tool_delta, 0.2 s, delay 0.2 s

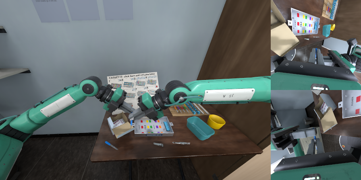R -12 302 281, -77 64 4, 64 77 -2, 7. L -17 303 319, 77 64 -2, 64 -77 -2, 5. Base. Camera 1295, 0 50 86, 100 0 0

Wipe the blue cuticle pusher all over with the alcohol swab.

R491501500500500500501 L499500501500500500495 B500500500
